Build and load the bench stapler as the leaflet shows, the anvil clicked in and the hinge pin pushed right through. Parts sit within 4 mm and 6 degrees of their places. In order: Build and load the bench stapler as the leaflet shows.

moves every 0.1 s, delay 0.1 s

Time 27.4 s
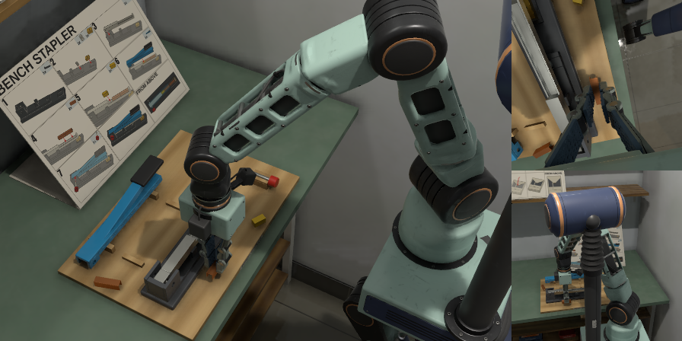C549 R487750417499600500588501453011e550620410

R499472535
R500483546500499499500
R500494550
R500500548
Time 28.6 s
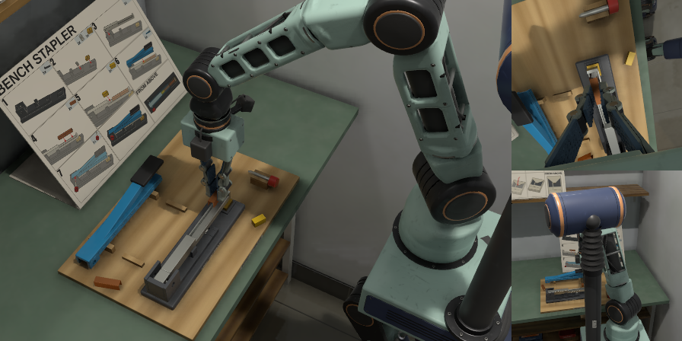C549 R486740449500600500589500454011e551619420

R501509500
R501509501
R500509501e494503497
R500508501e494503496
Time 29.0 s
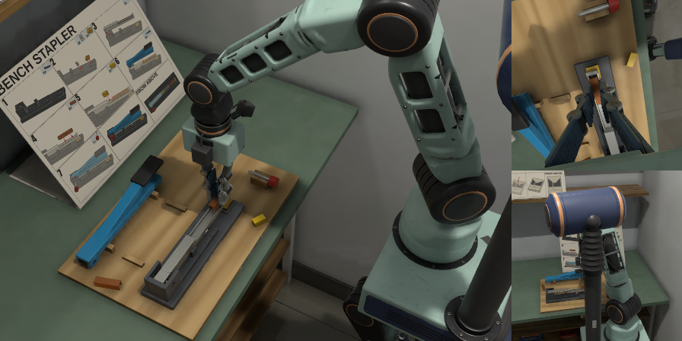C549 R486744449500600500589500454011e549620420

R500505500
hold
R500500500
hold
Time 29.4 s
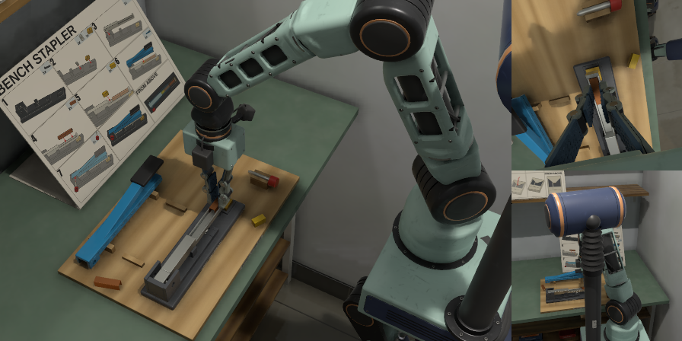C549 R486746449500600500589500454011e547621419

R500500500500500500510
hold
hold
hold
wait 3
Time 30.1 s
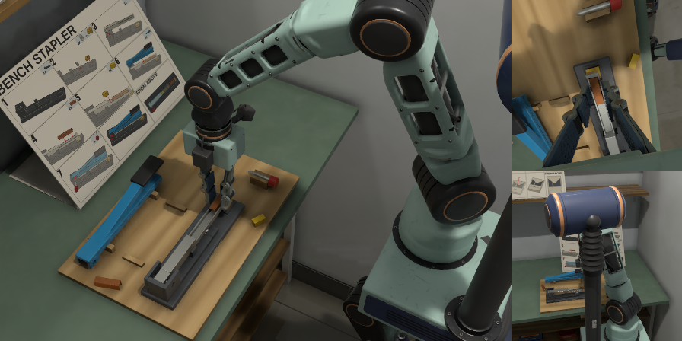C549 R486746449500600500589500454022e547621419

hold
R498491499500496500505
R495483496500492500500
R490485491500487500500
R485492488500483500500
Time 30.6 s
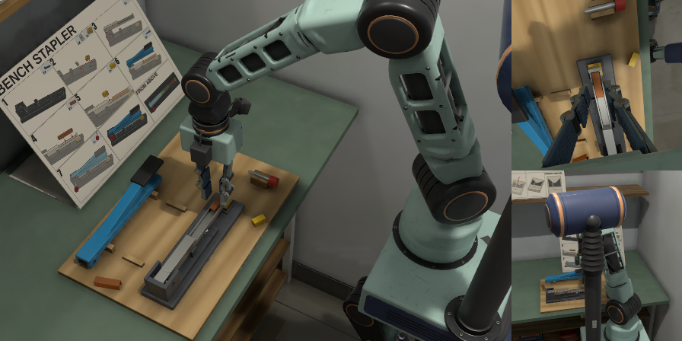C549 R485741448500600500592500461027e549620419

R482496486500482500500
R482499486500482500500
R481500485500482500500
R481500485500482500500
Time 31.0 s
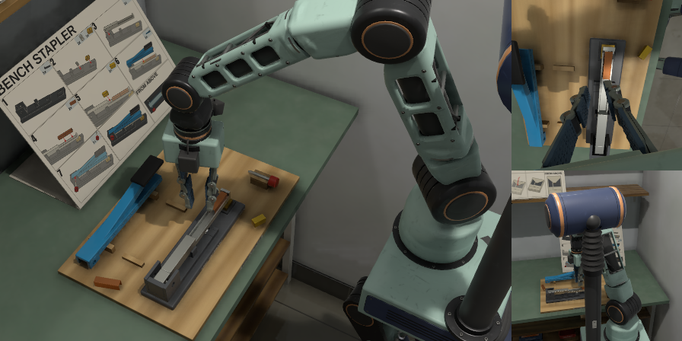C549 R477740442500600500599500488027e546621418

R481500485500482500500
R481500486500482500500
R482500485500481500500
R482500485500482500500
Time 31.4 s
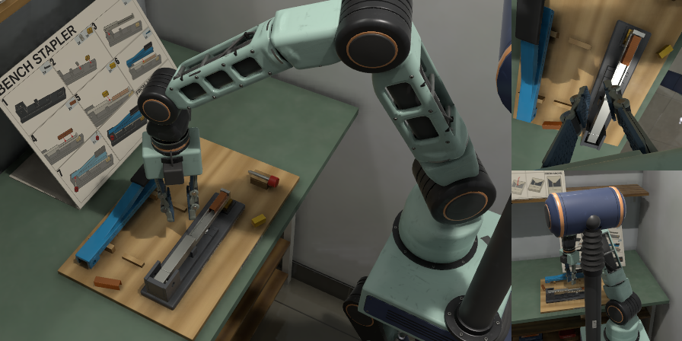C549 R469740435500600501599500516027e541623417

R481500485499482501500
R481501486499482501500
R482500486500482500500
R481500485500481500500
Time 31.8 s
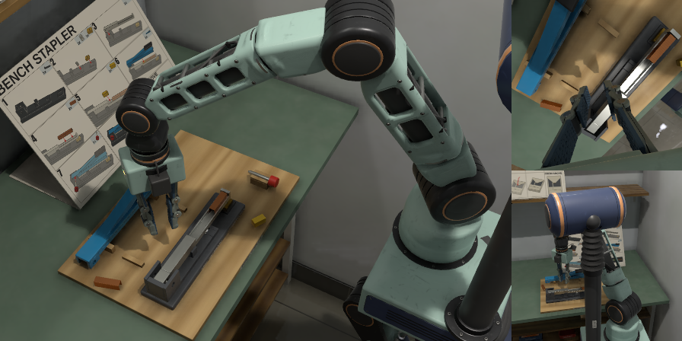C549 R461740429500600500590500543027e537626416

R481500485500482500500
R481500486500482500500
R481500485500482500500
R481500485500482501500
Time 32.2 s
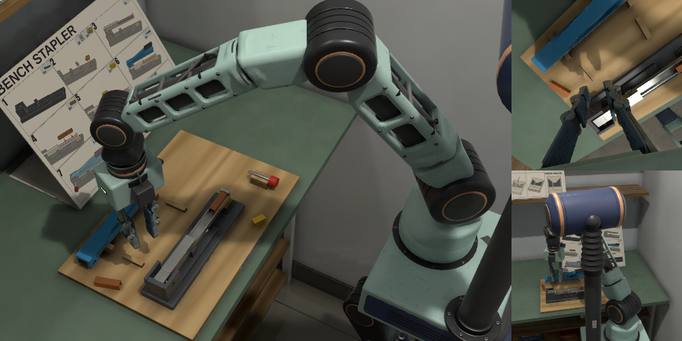C549 R452740422501600501575499566027e531630415

R482501485500482501500
R482502485500481500500
R481503485499481500500
R482505486499482500500
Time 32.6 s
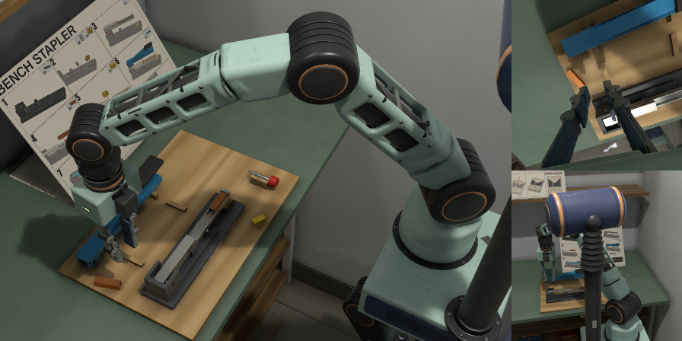C549 R444740415500600501553499585027e525635414

R484509488500482500500
R486513488500482501500
R490518492500483501500
R494519496500486500500
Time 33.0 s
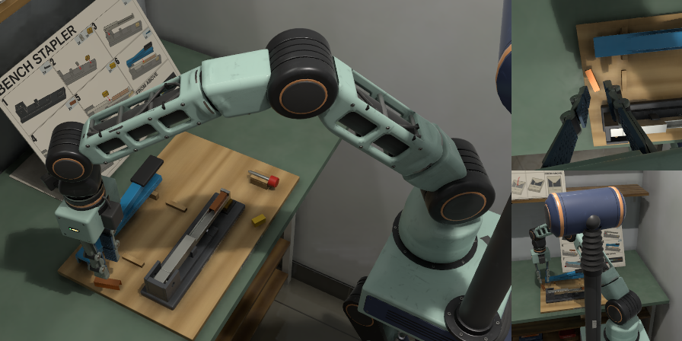C549 R438745410500600501528499596027e519641414

R497513498500491500500
hold
hold
hold
